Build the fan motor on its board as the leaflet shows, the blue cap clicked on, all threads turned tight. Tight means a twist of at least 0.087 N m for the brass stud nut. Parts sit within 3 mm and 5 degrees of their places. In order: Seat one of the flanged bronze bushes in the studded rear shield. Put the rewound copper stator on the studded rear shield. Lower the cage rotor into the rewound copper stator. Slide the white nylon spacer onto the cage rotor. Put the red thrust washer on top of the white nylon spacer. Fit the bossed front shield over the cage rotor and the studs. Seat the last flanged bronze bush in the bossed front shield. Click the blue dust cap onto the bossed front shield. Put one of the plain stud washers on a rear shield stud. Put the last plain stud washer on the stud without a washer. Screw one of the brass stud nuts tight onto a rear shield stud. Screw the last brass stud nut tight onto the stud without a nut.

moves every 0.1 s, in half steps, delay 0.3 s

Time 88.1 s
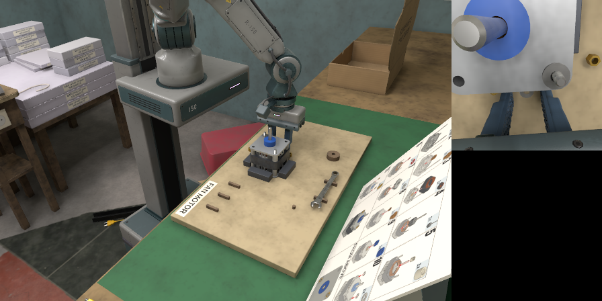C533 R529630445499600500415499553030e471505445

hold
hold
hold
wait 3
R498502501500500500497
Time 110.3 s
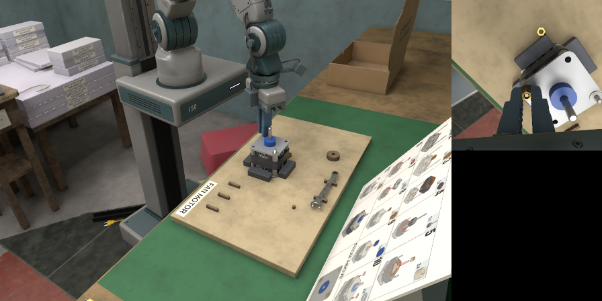C533 R518612438500600499528499404009e484483478

hold
hold
R500500500500498500510
R500500500500498500506
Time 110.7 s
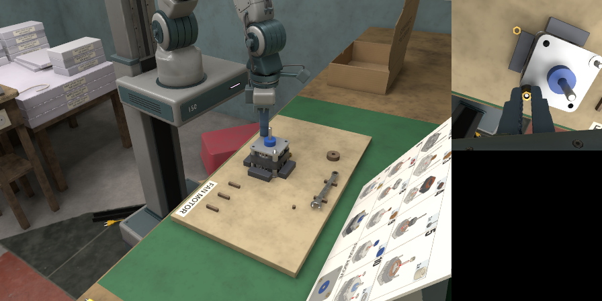C533 R518612438500600499487499401009e487483480

hold
hold
R500500500500494500500
R500500500500454500500
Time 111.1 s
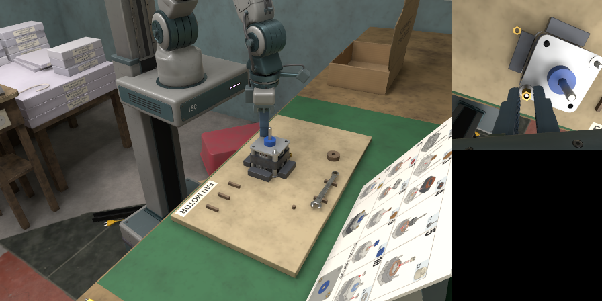C533 R519612438500600499488499401015e487483480

R500500500500412500500
R499500498500390500500
R500500500500384500500
R502500499501384502500e471504477
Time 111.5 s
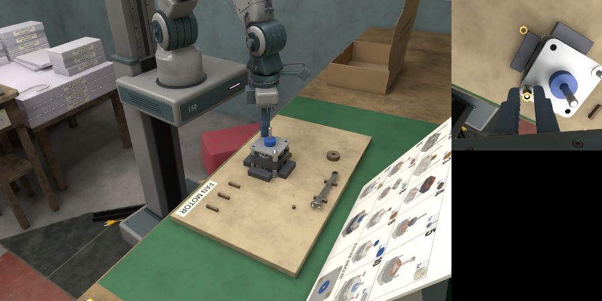C533 R519612438500600499510499401015e486483480

R500500500501386502500
R499500498500386500500
R500500500500384500500
R503500500500384500500
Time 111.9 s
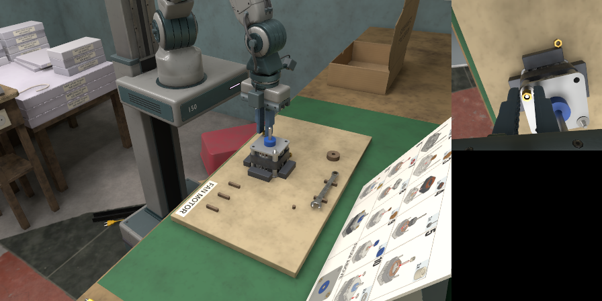C533 R519612438500600499580500440015e481483476

R502500499500386500500e470508472
R500500500501386502500
R500500500501386502500
R501500502500384500500
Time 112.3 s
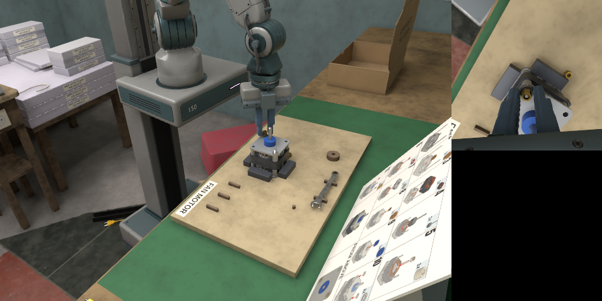C533 R519612438500600499598500520015e475484472

R500500500500384500500e464514474
R500500500500386500500
R500500500500386500500
R501500502498386501500e463520470
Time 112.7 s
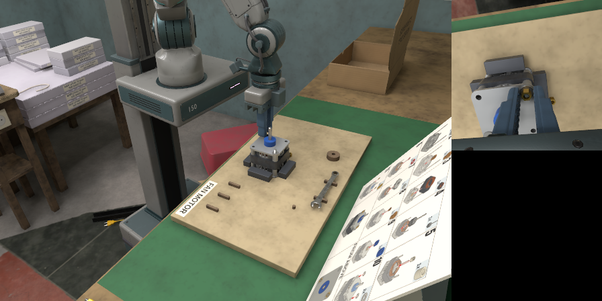C533 R519612438500600499551501586015e469486466

R500500503498384501500
R500500500501384502500
R498500501501386502500
R500500500500386500500
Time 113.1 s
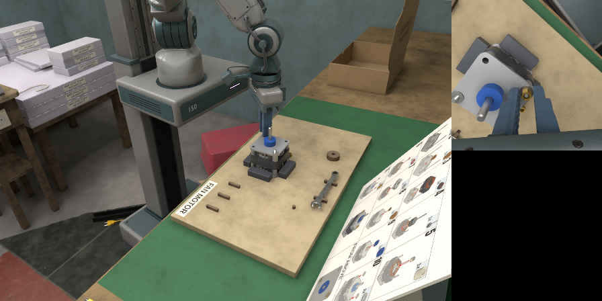C533 R519612438500600499471501596015e461490460

R498500501500386500500e461534467
R498500501500384500500
R500500500500384500500
R500500500501386502500
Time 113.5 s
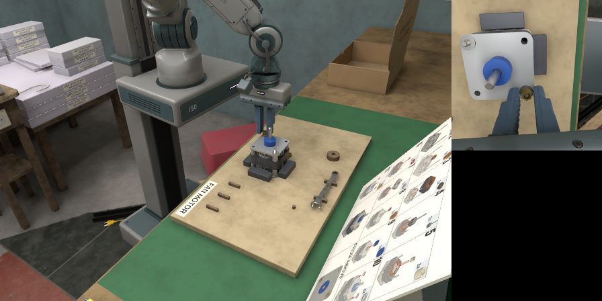C533 R519612439500600499409500542015e454495454

R499502498500386503500e469542468
R499502498500384500500
R497500500500384500500
R500500500500386500500e475542476
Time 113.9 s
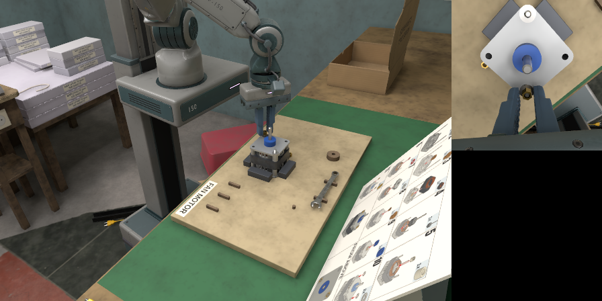C533 R518612439499600500408499461015e447503447

R500500500500394500500
R500500500500432500500
R500500500500472500500
hold
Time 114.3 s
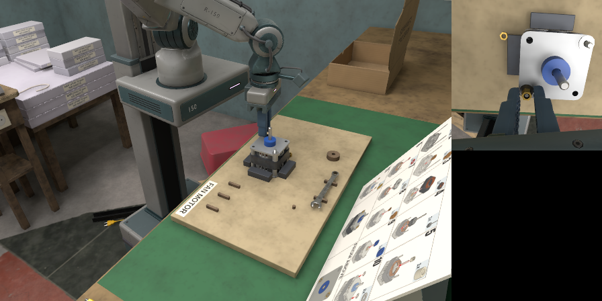C533 R518613439500600500467499406015e441512441

R500500500
R498500501500502500485
hold
R500500500
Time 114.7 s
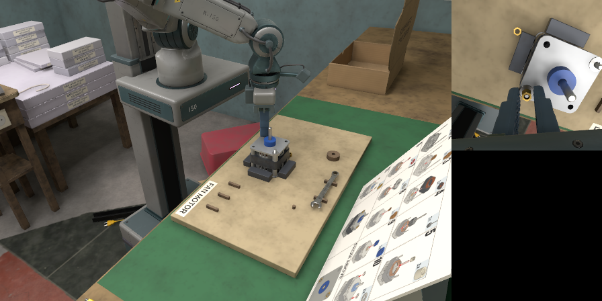C533 R518613438500600500488500401015e439515440

hold
R500500500500508500500
R500500500500546500500
R500500500500588500500e518472514
R500500500500610500500
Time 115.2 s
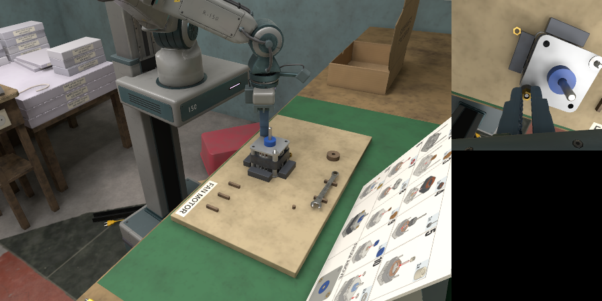C533 R518613439500600500487500401009e439515440

R500500500500614500500
R500500500500616500500e529460526
R500500500500616500500
R500500500498616501500
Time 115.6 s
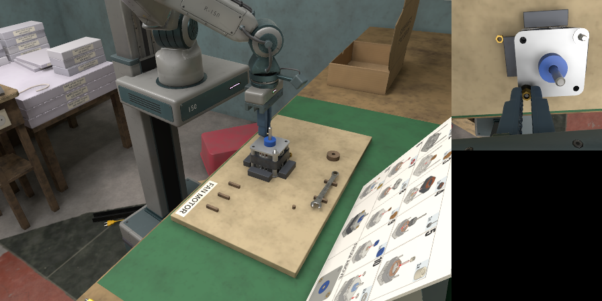C533 R518613439500600500439500421009e442510442

R500500500498616501500e535462531
R500500500500614500500
R500500500500614500500
R500500500500616500500
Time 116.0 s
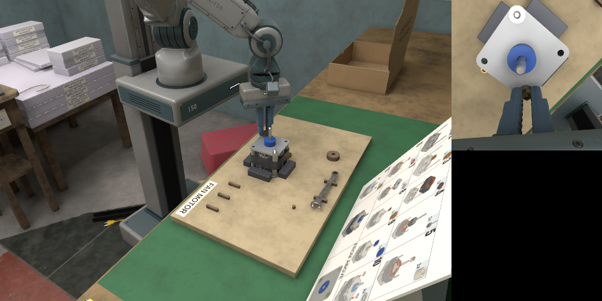C533 R518613439500600500400500493009e448501448

R500500500500616500500e537472530
R500500500500614500500
R500500500500614500500
R500500500500616500500
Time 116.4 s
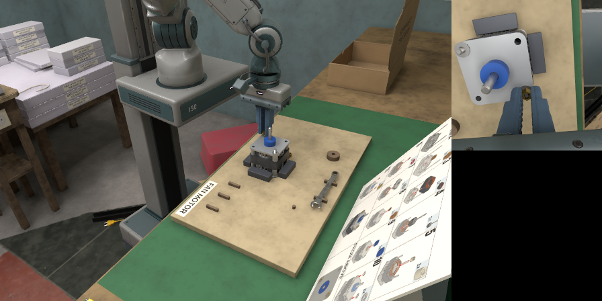C533 R519612439500600500428500569009e456494455

R499500498500616500500e533482528
R499500498500614500500
R499500498500614500500
R500500500498616501500
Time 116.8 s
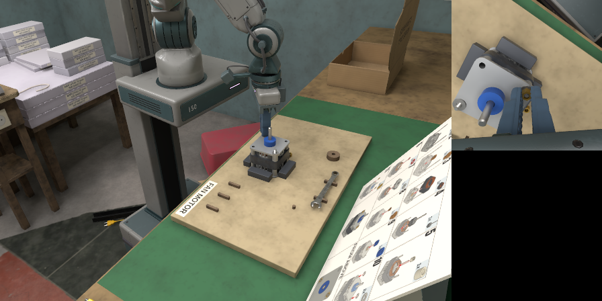C533 R519612438500600500503500600009e463489462

R500500500498616501500e529488523
R498500501500614500500
R498500501499614498500
R498500501499614498500
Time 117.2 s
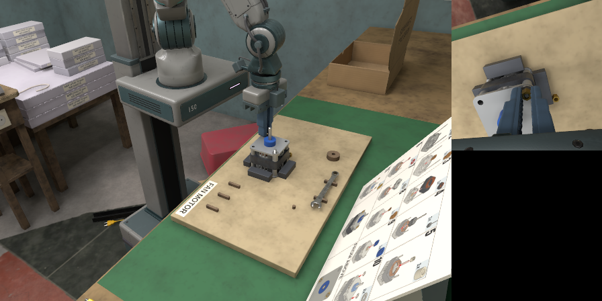C533 R519612438500600499576500565009e471486467

R498500501500616500500
R498500501502616499500
R498500501500614500500
R498500501500614500500e522498516
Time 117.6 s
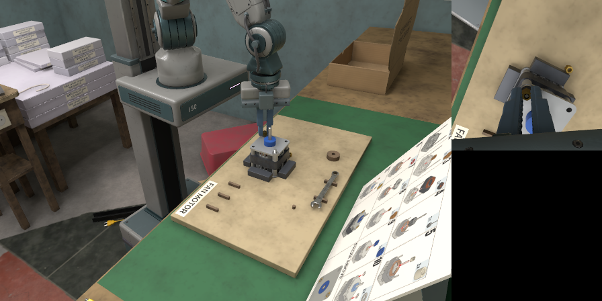C533 R519612438500600499600500497009e476484472

R500500500500614500500
R501500502499614498500
R501500502499608498500
R500500500499570498500
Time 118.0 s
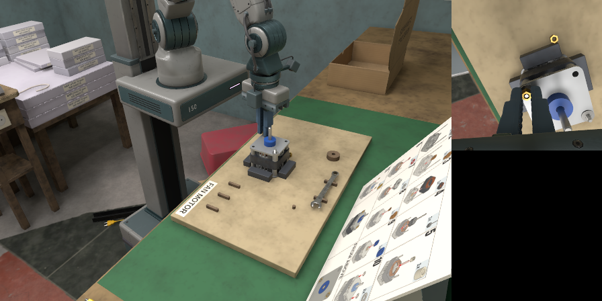C533 R519612438500600499557500418009e482483477

R500500500500526500500
hold
hold
R500500500500500500510
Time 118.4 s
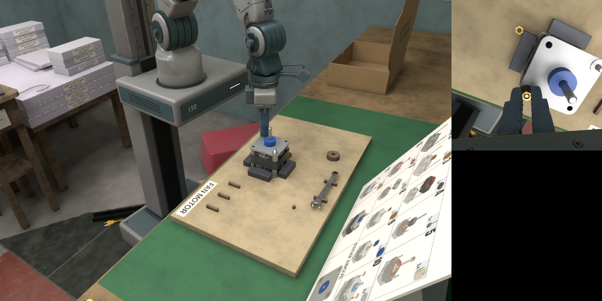C533 R519612438500600499489499401009e487483480

R500500500500500500506
hold
hold
R500500500500492500500
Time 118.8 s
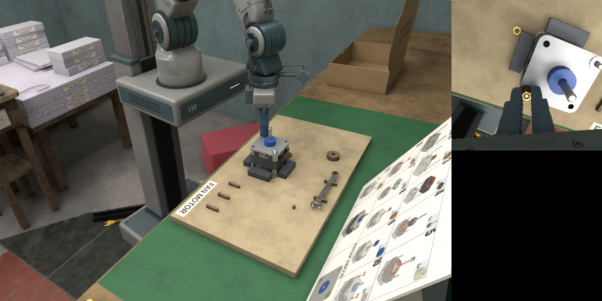C533 R519612438500600499487499401019e487483480

R500500500500452500500
R500500500500410500500
R499500498500390500500e471502477
R500500500500386500500
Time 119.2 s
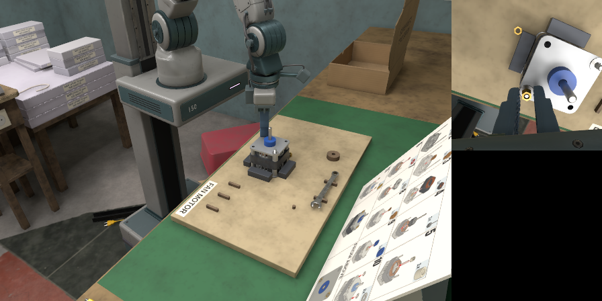C533 R519612438500600499493499400015e487483480

R500500500500386500500
R500500500501384502500
R500500500500384503500
R502500499500386500500e470506475
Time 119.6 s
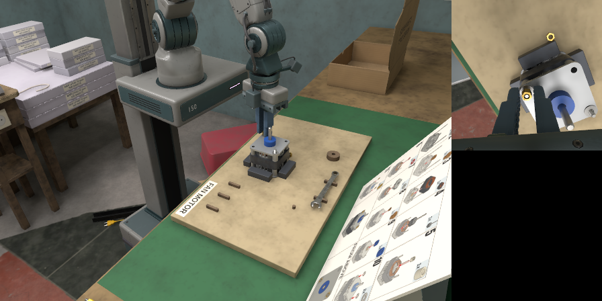C533 R519612438500600499566499425015e482483476

R502500499500386500500
R499500498500386500500
R500500500501384502500
R501500502501386502500e467512472
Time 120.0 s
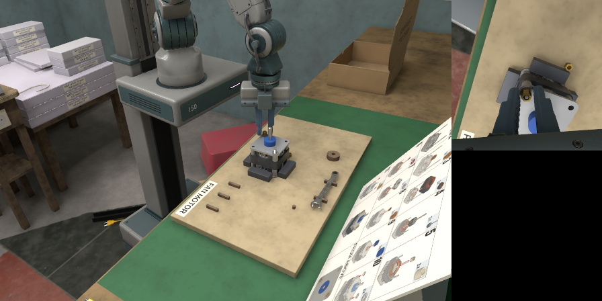C533 R519612438500600499600500499015e477484472

R500500500500386500500
R500500500500386500500
R501500502500384500500
R501500502500384500500e463520470
